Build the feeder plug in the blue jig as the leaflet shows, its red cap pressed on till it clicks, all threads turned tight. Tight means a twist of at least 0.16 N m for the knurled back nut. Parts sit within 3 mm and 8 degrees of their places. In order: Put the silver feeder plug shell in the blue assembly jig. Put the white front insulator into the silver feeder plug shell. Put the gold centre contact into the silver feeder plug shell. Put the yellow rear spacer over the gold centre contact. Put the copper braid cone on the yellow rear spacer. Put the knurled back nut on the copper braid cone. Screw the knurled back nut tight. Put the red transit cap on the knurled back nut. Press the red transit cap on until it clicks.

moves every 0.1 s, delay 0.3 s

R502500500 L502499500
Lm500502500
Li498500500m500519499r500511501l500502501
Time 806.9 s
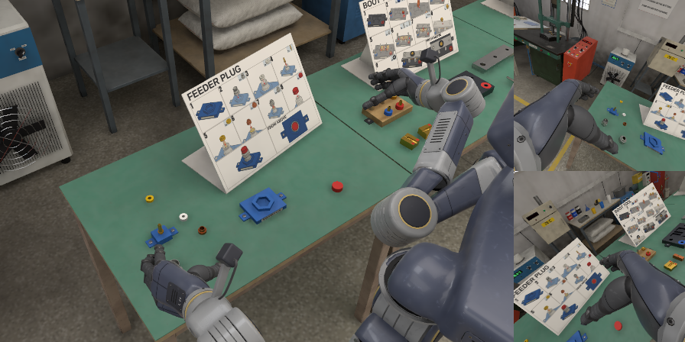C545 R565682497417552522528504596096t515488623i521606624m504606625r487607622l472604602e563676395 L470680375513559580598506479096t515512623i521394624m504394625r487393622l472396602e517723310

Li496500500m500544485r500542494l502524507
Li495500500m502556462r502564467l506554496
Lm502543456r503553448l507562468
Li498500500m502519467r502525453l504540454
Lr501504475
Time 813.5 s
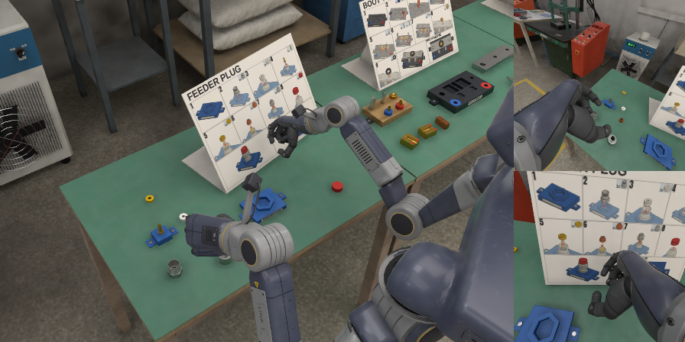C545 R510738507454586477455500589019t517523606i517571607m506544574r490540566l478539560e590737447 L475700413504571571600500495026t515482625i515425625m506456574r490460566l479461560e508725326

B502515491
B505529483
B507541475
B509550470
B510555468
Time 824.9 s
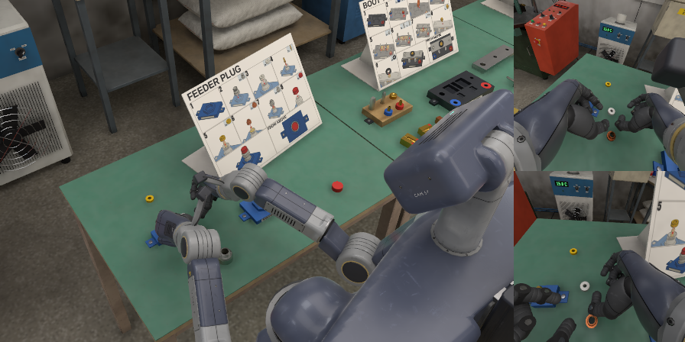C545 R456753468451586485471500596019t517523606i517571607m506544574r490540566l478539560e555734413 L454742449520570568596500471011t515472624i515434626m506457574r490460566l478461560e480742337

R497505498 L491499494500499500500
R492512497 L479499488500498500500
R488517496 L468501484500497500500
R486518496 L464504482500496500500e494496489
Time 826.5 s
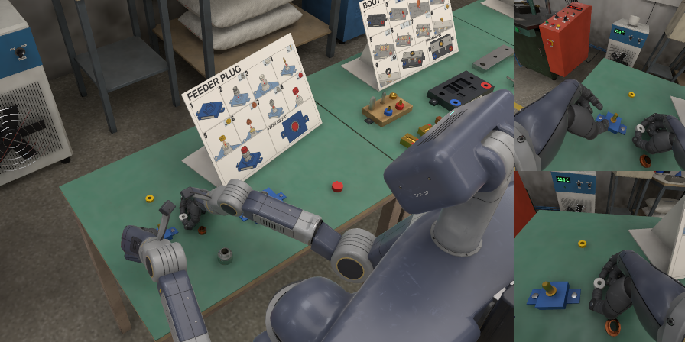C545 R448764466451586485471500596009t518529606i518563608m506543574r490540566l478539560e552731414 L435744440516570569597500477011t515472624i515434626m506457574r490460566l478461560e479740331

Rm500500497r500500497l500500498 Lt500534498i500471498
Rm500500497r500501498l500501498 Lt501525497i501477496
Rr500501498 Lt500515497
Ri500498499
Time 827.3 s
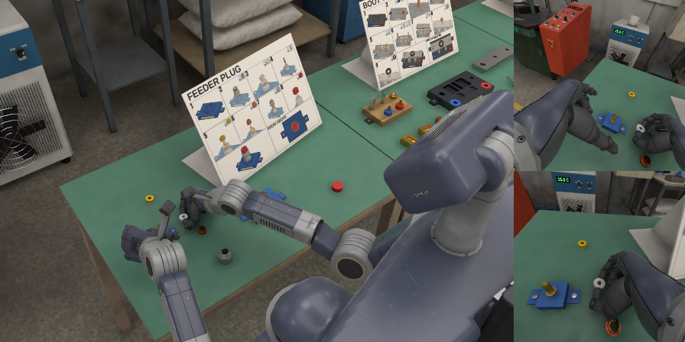C545 R449764466451586485471500596008t518529606i518562608m506544569r490541561l479540556e552731414 L435744440516570569597500477072t515512623i515395624m506457574r490460566l478461560e479740331

R509481501m500500497r500500497 Lt500487501i500516497
R518479503500501500500t501507497i502491496m500500497r500501497l501501498 Lt500488499i500514488
R532480506500503500500i502492496m500500497r500501497l500501498 Lt500490493i501513484
R543483507500503500500i501492497 Lt500488486i501511487
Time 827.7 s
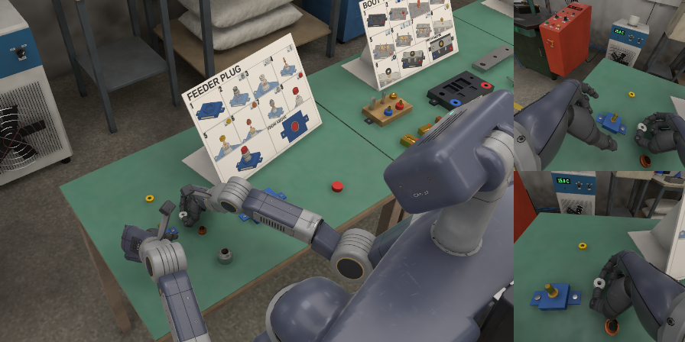C545 R449761466451586485471500596008t518530606i518562608m506544567r490541560l478541554e552731414 L435744440516570569597500477058t515505624i515408624m506457574r490460566l478461560e479740331

R548485508500503500500t500506498m500501498l500501498 Lt501488484i501510493
R550486508500504500500t500505498i501493497r499501499l500500499 Lt501489488i501510499
R550489509500504500500i501494497 Lt502488494i501505500
R550492509500504500500t500503498 Lt501490498i501505500
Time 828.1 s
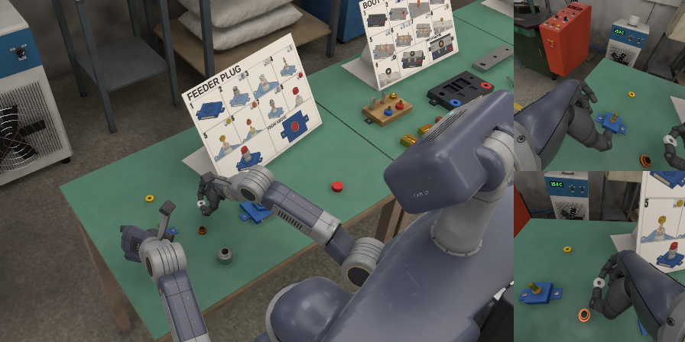C545 R464752469450586487475500597008t518530606i518562608m506544564r490542557l478542552e559736412 L435744440516570569597500477034t515489615i516424608m506457574r490460566l478461560e479740331

R551495509499504500500i501495498m500500501 Lt500495500i500501500
R551498508499504500500t499502498i501496498m500500502r500499501l501499501 Lt499501500i500503499m500500499r500500499l501500499
R550500509500504499500t499502499m500499503r500499502l501499502 Lt500501500i500502500m500500499r500500499
R546502508500503499500t499501499m500499503r500499503 Lt501498500m499500500r500500499
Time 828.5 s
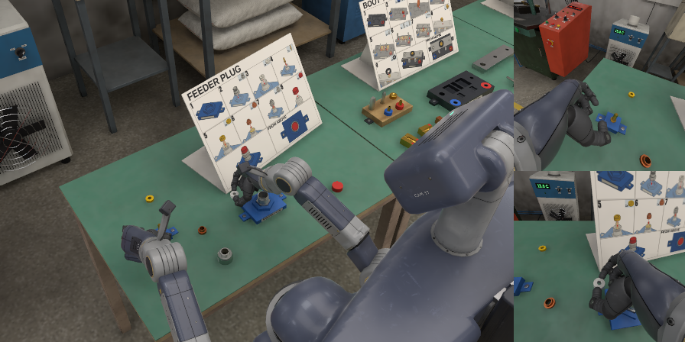C545 R485748473449585491481499598008t519530607i518562608m506545563r489543556l478542551e570743410 L435744440516570569597500477017t517476606i517432608m506457574r490460566l478461560e479740331

R536501506500503500500l501499502 Lt501496500m500500501r500500501
R526501504t500502499 Lt501495500r500500501
R514500502 Lt500498499i500503499m500500499r500499500
Rt500503499i501495498m500500499r500500499 Lt500498500i500501500m500499500r500499500
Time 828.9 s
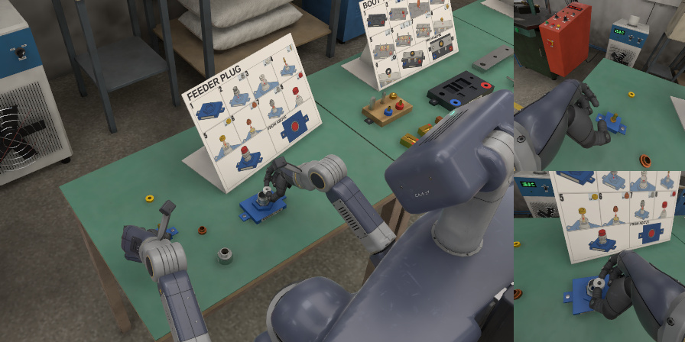C545 R506748477449586493486500599008t518530607i518562608m506544566r490542559l478541553e581748407 L435744440516570569597500477015t517476607i517434608m506457574r490460565l479461559e479740331

Rl500501499 Lt500499499i501503499m500500499r500500499
Lt500499500i500499500m500500501r500501500
hold
Ri500496498 L501499499
R496500500t500502498
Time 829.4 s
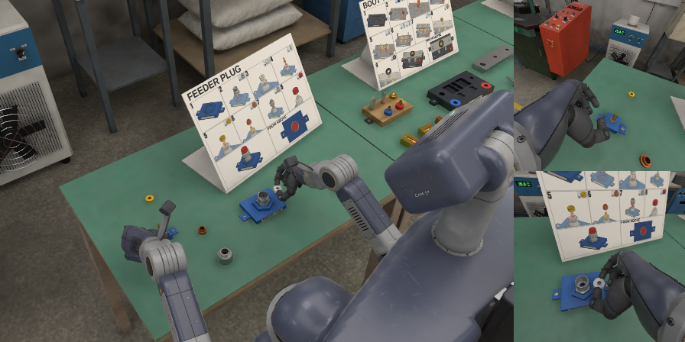C545 R510748478449586494487500599008t518530607i518562608m506544566r490542559l479541553e584749406 L435744440516571569597500477010t517472606i518436607m506456574r490459566l479461559e479740331

R487500499m500500501l500500501
R481502498t500502499r500500501
R480504498
R485506498499500500500t500501499i501498499
R494507499t500500499i500499500m500500499r500500499l500500499
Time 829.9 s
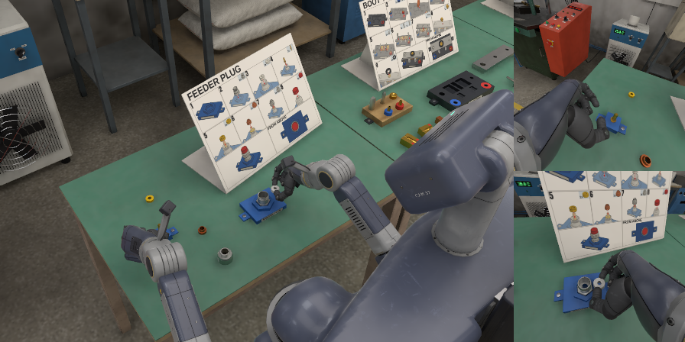C545 R508748478449586494487500599008t518530606i518562608m506544566r490542559l478541553e583749407 L435744440516571569597500477011t517471606i518434607m506457574r490460566l479461559e479740331

R500506499t500498500i500502500
Rt500497500i500503500
Rt499496501i499504500
Rt499494501i499507500m500500502r500500502l501500501
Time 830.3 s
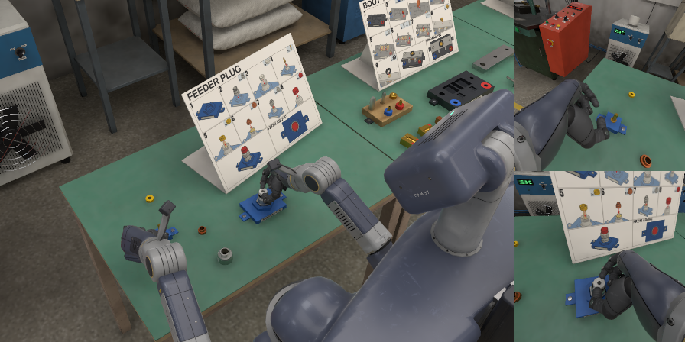C545 R501751477449586493487501599008t518530606i518563608m506544567r490542559l478541554e580748407 L435744440516571569597500477011t517471606i518434607m506457574r490460566l479461559e479740331

Rt499496500i499507500m500500505l500500503
R501500500m500500506l501498505
R506496501t499495500i499506500m500500506r500500502 L502502503
R514489502501502501500t499494500i499505500r500500502 L503507510
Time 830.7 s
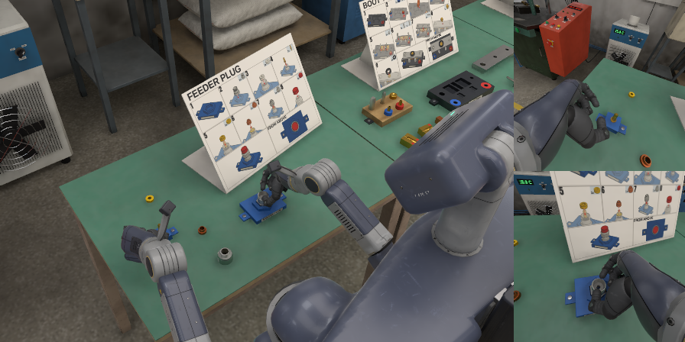C545 R501752477449586493487501599015t518526607i517567608m506544566r490541559l478541553e581748407 L435744440516570569597500477011t517471606i518434607m506457574r490460566l479461559e479740331

R526486505501504503500t499495500r500500502l500500502 L505513517
R541490508500506504500m500500501r500500502 L506516521
R550495510500507505500r500500502 L506515521
R553497510500508506500r500500502l501500501 L505511517
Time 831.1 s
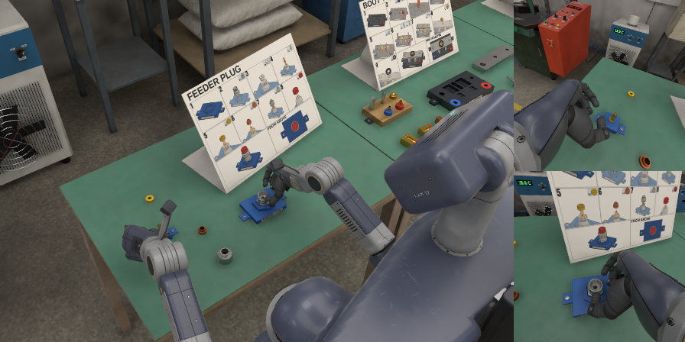C545 R504750477448585494489500599024t517520607i516574608m506544573r490541562l478539558e581748407 L435746442516571569597500477011t517471606i518434607m506457574r490460566l479461559e479740332

R553498510500508506500 L504507510t500495500i500504500
R553499510501508506500 L502504504
R553501510501508506500r500499501 L501502500i500504500
R552504510500508506500 Li500505500
